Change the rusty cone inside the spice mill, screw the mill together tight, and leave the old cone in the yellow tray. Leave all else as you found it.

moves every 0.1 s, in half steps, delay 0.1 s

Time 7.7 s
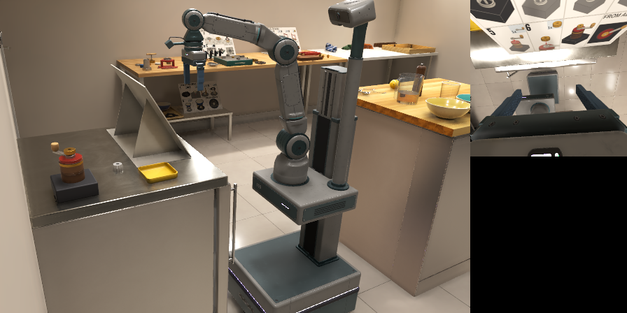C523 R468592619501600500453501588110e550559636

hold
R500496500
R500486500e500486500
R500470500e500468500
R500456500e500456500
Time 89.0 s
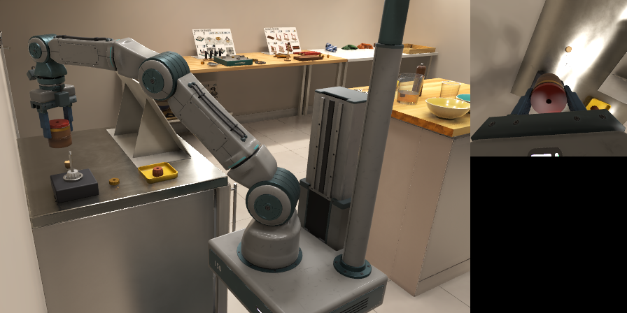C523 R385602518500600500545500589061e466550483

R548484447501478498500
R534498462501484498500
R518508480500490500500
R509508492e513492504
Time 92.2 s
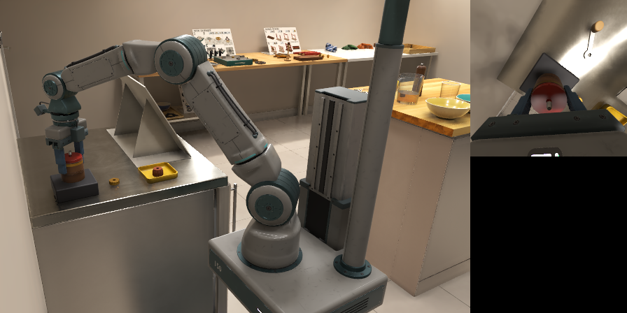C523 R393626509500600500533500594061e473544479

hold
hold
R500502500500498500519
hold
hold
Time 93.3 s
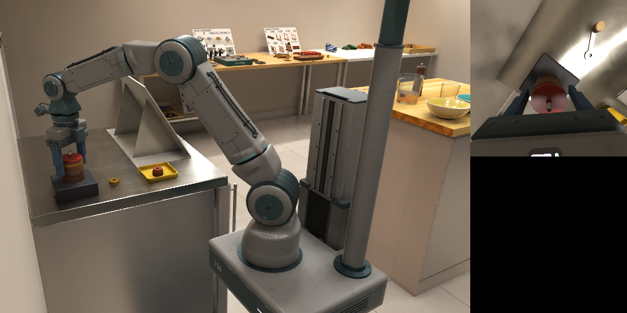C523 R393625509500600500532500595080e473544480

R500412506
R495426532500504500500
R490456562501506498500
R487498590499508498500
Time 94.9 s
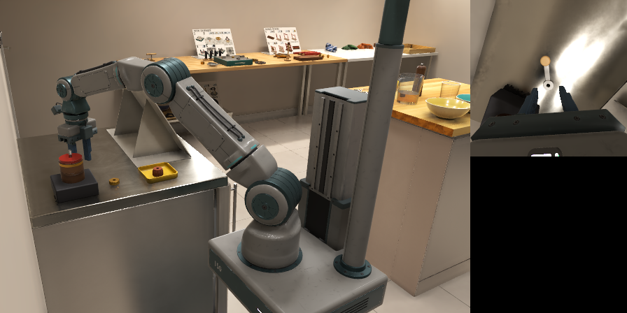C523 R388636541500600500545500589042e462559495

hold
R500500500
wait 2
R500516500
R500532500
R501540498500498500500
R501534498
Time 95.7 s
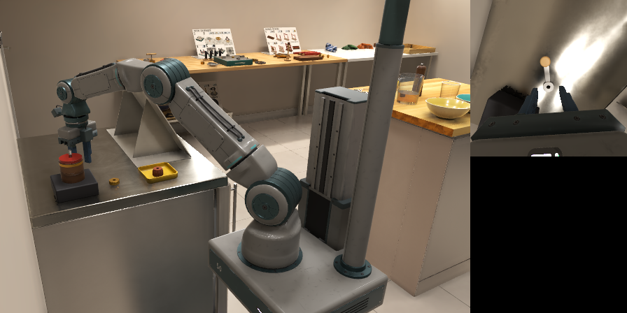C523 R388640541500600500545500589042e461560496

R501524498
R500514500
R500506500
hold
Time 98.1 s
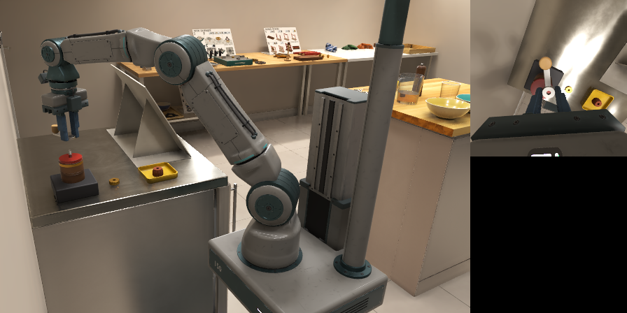C523 R392605514500600500551500586025e473544480

R505486474501502498500
R502498486
R499502496
hold
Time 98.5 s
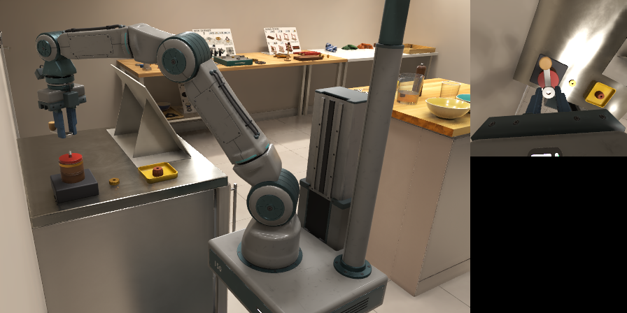C523 R393602510501600500552500585025e475542477

hold
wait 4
R500520500
R500538500
R500548500
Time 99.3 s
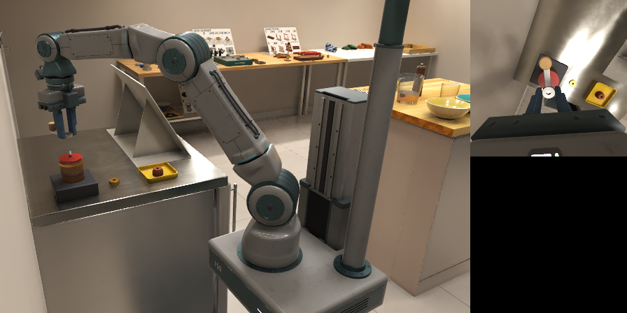C523 R393603510500600500552500585025e475542477

R500544500
R500534500
R500526500
R500520500
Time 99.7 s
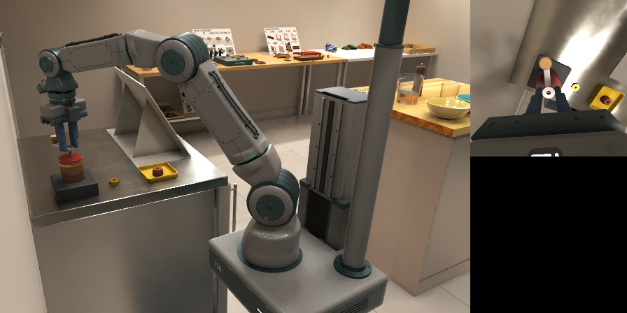C523 R393613510501600500552500585025e474543477

R500520500499500502500
R501518498
R500514500
R500506500
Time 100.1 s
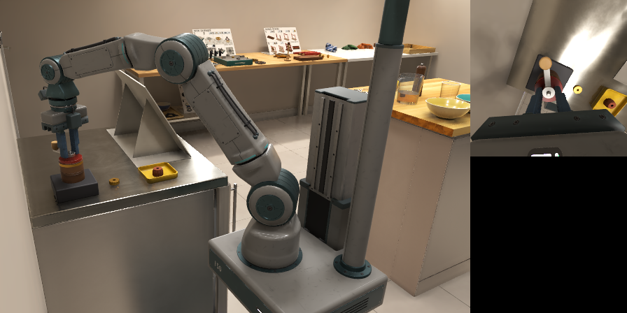C523 R393617510500600500552500585025e474543477

hold
hold
R500502500500500500517
hold
hold
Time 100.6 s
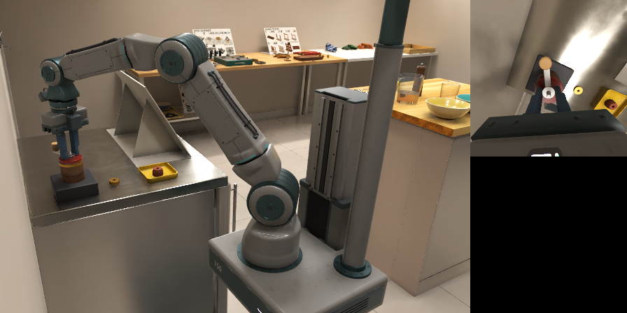C523 R393617510500600500552500585029e474543477

hold
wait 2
R502480501500490500500
R506460502500476500500
R523450513500456500500
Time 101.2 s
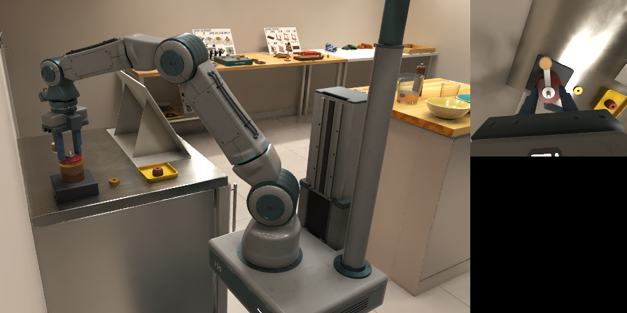C523 R393615510500600500548500588042e475542477

R543464523500438500500
R563500535501422498500
R574534538502412499503e554474522
R572564538501408498500
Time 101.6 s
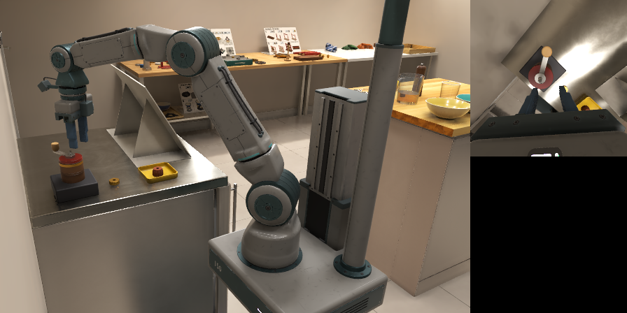C523 R400610514500600500512500599042e481538479

R565574533500408500500
R552582528500410500500
R541580522502418501500
R527568514501434498500
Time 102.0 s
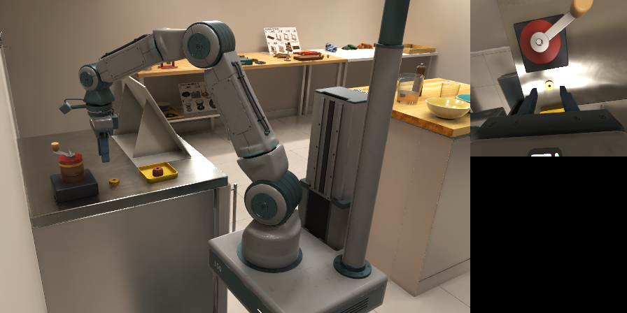C523 R415626521500600500444500583045e489536485

R514550508501454498500
R506530502500472500500
R502514501501486502500
R502506501500494500500
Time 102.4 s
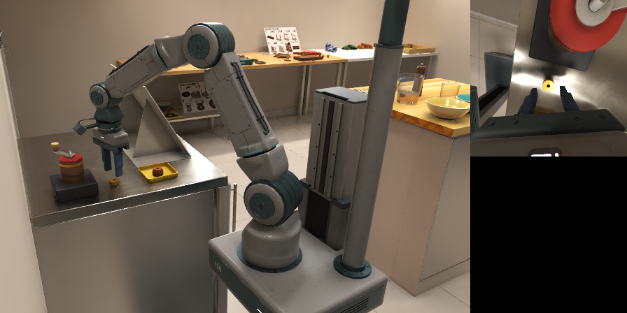C523 R418635523500600500423500564045e488537487

R500502500
R500500500500500500500
hold
hold
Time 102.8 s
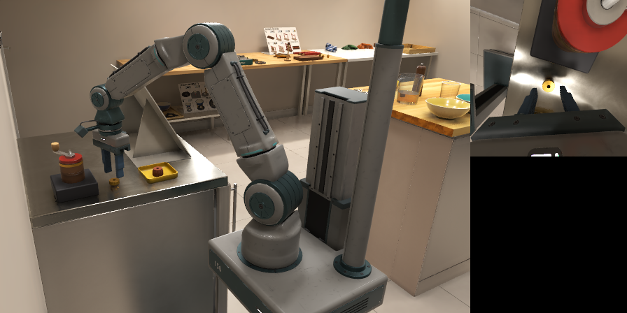C523 R418636522500600500421500562045e488537488

hold
R498514499
R499526498
R499534498
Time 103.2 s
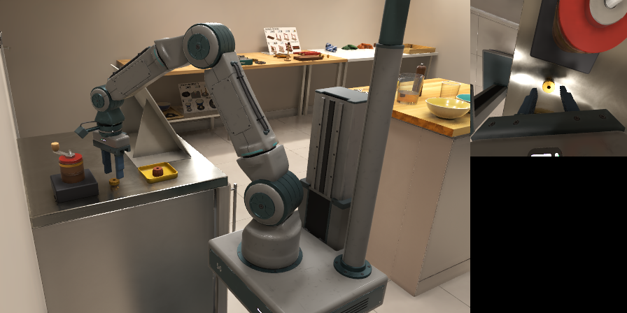C523 R418638522500600500421500562045e488537488

R501530498
R502522501
R500512500
hold
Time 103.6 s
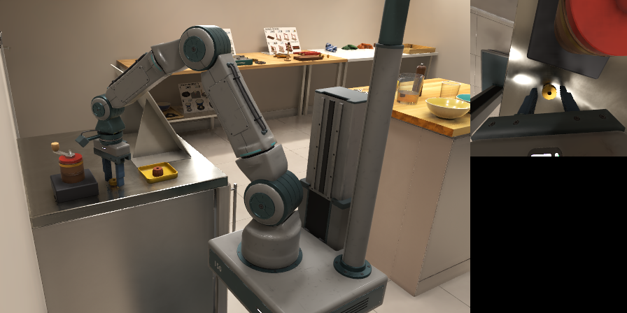C523 R418643522500600500421500562045e486538489

hold
R500500500500500500460
R500500500500500500460
R500500500500500500460
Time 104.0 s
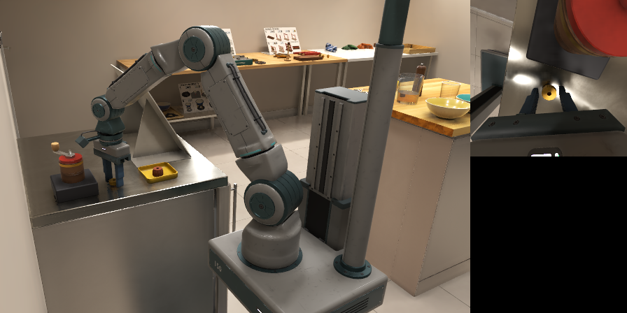C523 R418644522500600500421500562029e486539489

hold
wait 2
R500478500500482500500
R497454497500460500500
R485424494500428500500
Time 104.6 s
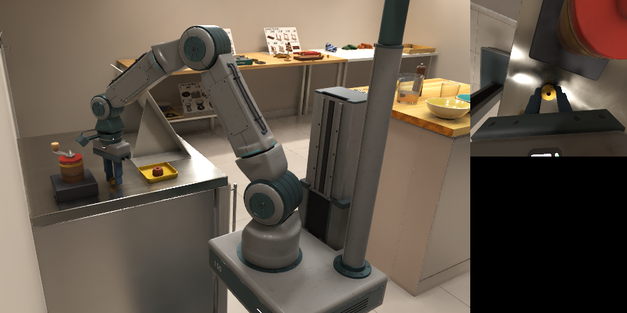C523 R417641522500600500417500555028e486538489

R475410486501406498500
R462402481502392499500
R455404477502390501500
R448408472500388500500
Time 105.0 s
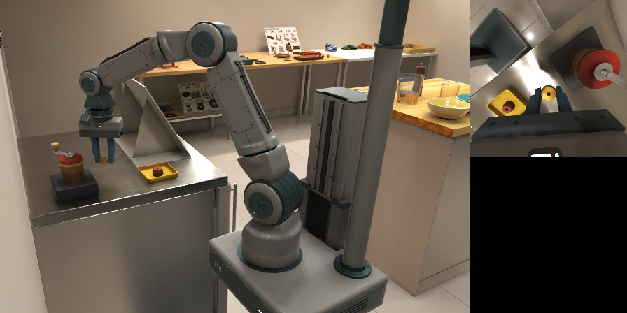C523 R412623519500600501400500492028e490536488

R443416473501390498500
R440422470501392498500
R440430470500400500500
R450448473500420500500
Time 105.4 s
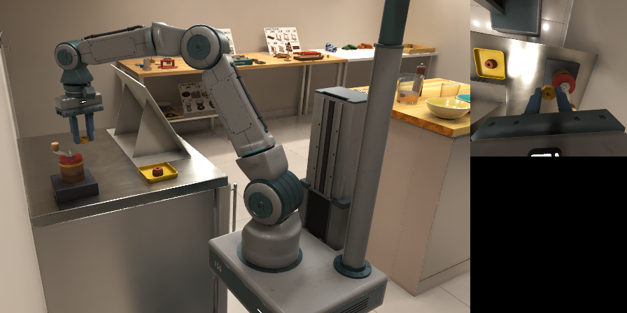C523 R399604513500600500440500420028e484540491

R460468480500442500500
R477488487500464500500
R487500494500480500500
hold
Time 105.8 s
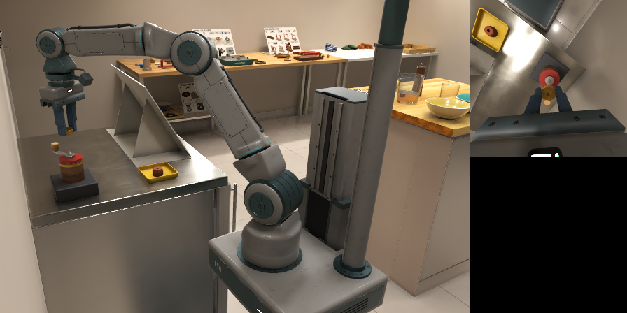C523 R393600510500600500466500406028e479543492

hold
hold
hold
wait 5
R501516498
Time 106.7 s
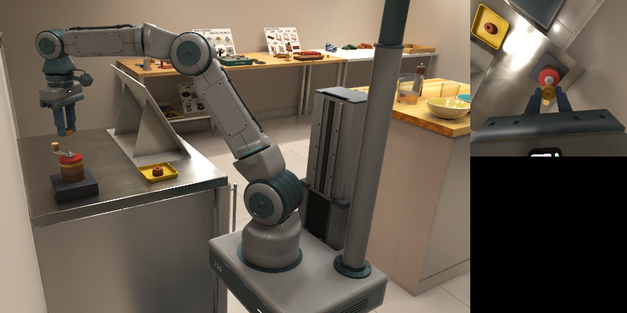C523 R393601510500600500467500406028e479543492

R502534499e505500512
R502550499e504502514
R502550501e502502509
R500540500
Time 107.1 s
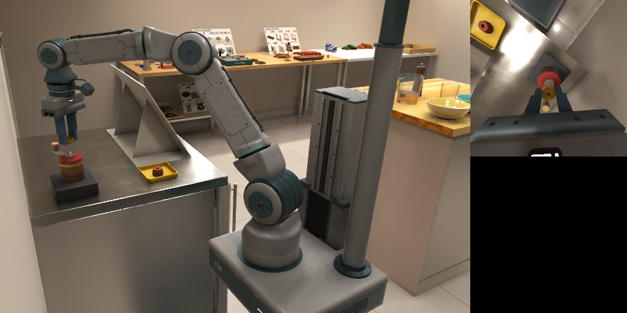C523 R393608510500600500467500406028e479544494

R500526500
R500518500
R500512500
R500506500
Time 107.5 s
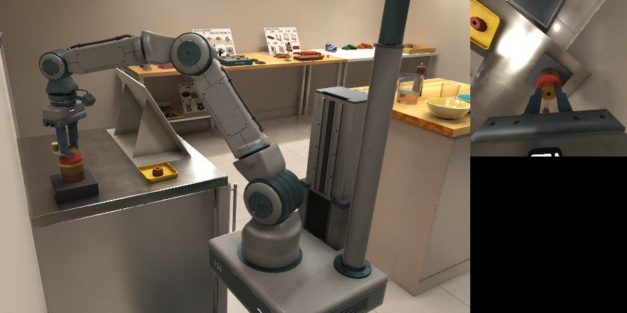C523 R393613510500600500467500406028e479544494

hold
hold
R500504500500546500500
R500504500500592500500
R500504500499616502500
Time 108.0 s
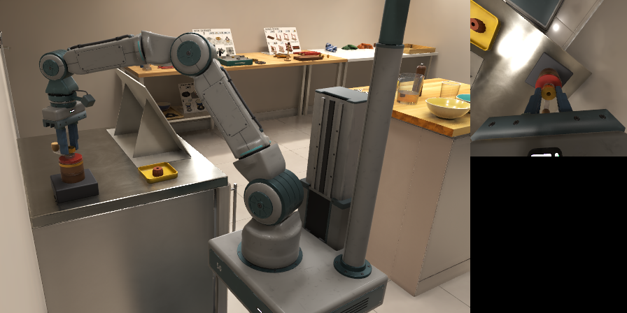C523 R393613510500600500458500409028e479544494

R500504500499618502500
R500504500499620502500
R500504500498620501500
R500504500498620501500
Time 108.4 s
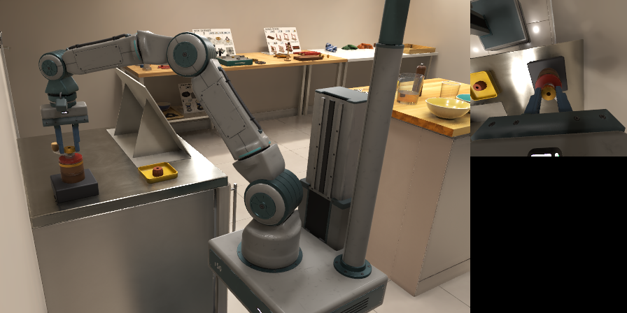C523 R393613510500600501402500479028e477543488

R500504500499620502500
R502504501499620502500
R502504501499620502500
R502504501499620502500
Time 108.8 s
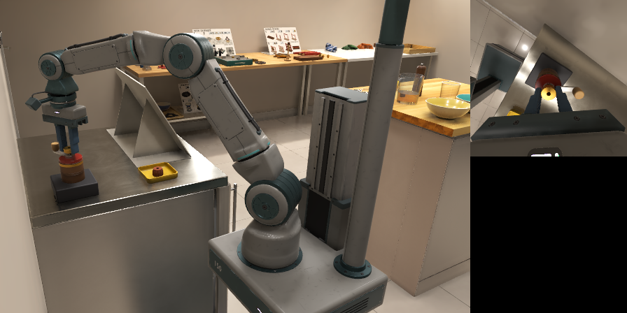C523 R393613510500600500413500549028e477542485

R502504501499620502500
R502504501498620501500
R502504501498620499500
R502504501498620499500
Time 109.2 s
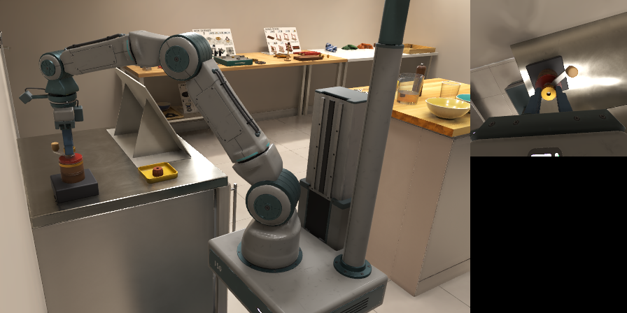C523 R393614510499600500488500599028e475542479

R502504501498620499500
R502504501498622499500
R502504501498622499500
R502504501498620501500
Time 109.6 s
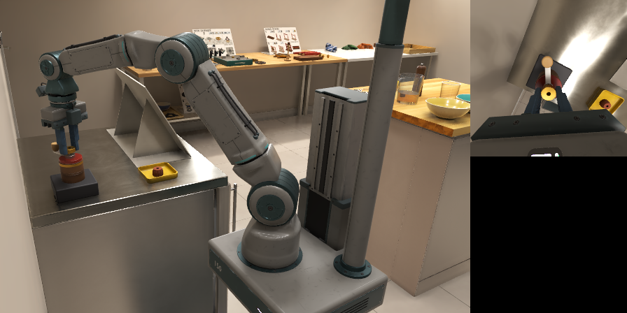C523 R393614510500600501557499582028e474542476

R502504501498620501500
R502506501498620501500
R502506501498620501500
R502506501499620502500e494504486
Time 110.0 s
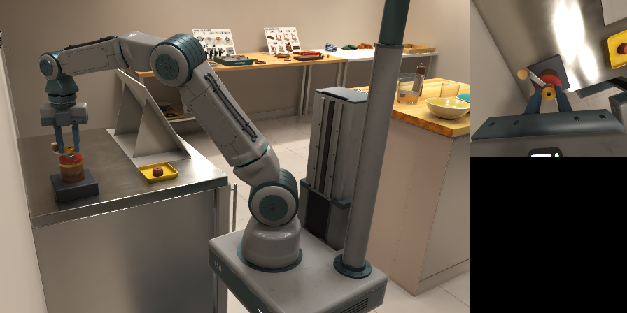C523 R393614510500600500599500513028e472543472

R502506501500620500500
R502506501500620500500
R502506501499612502500
R502506501499574502500
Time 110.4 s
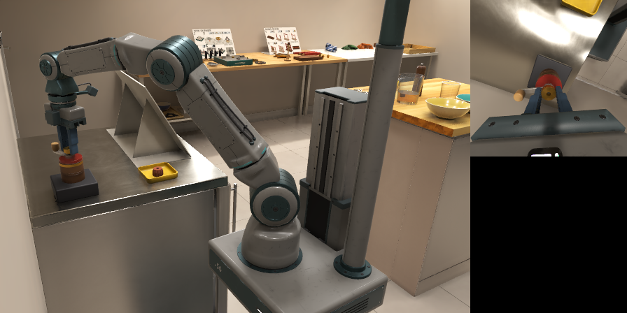C523 R393614510500600500576500435028e470544468

R502506501500532500500
hold
hold
R502506501500500500511
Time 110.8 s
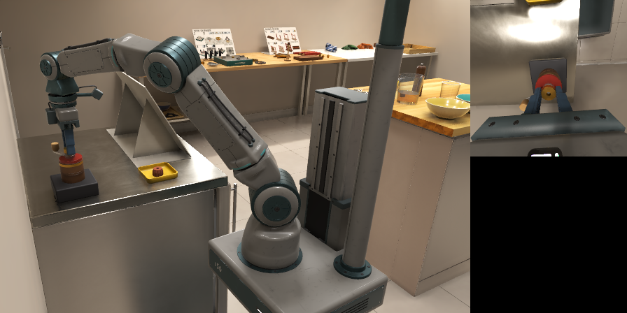C523 R393614510500600500551500414028e470545467

hold
hold
hold
R498498499500492500500
